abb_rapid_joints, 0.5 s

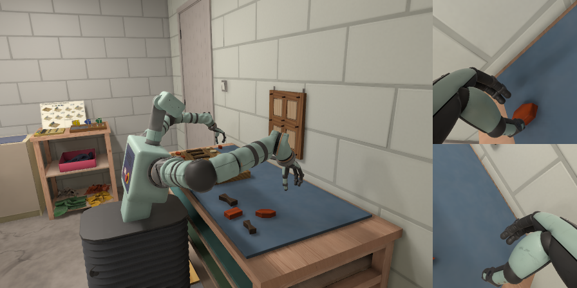R joints 114 116 -88 104 127 -72 17, 497 -457 150, 0 -4 -100, 97 26 -1, 50, tips 13 8 104, 17 70 106, 4 71 105. L joints 110 83 -109 60 127 -51 16, 666 526 61, 0 0 -100, -99 -13 0, 36, tips 13 -15 104, 17 -64 105, 4 -63 105. Torso joints 138. Base. Camera -120 -1194 568, 39 88 -27, 91 -41 -3
T_ROB_R: MoveAbsJ [114.1,116.1,-88.3,104.3,127.1,-71.6,16.9], vmax, fine, tool0;
T_ROB_R: g_MoveTo 50.5;
T_ROB_R: Set_thumb [12.7,7.8,104.3];
T_ROB_R: Set_index [17.3,70.5,105.7];
T_ROB_R: Set_middle [3.5,71.2,105.2];
T_ROB_L: MoveAbsJ [110.5,82.9,-108.7,59.5,127.3,-50.9,16.2], vmax, fine, tool0;
T_ROB_L: g_MoveTo 35.8;
T_ROB_L: Set_thumb [13.0,-15.1,104.4];
T_ROB_L: Set_index [17.5,-63.5,105.3];
T_ROB_L: Set_middle [3.6,-63.4,105.3];
Set_torso [137.8];
Set_base [0.0,0.0,0.0];

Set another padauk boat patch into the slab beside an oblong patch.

T_ROB_R: g_MoveTo 50.3;
T_ROB_R: Set_thumb [12.8,7.8,104.4];
T_ROB_R: Set_index [17.6,70.9,105.7];
T_ROB_L: MoveAbsJ [107.0,82.5,-108.4,60.5,125.8,-46.3,16.1], vmax, fine, tool0;
T_ROB_L: g_MoveTo 25.8;
T_ROB_L: Set_thumb [13.0,-19.2,104.4];
T_ROB_L: Set_index [17.5,-58.4,105.3];
T_ROB_L: Set_middle [3.6,-58.3,105.3];
Set_base [0.1,-0.1,0.0];
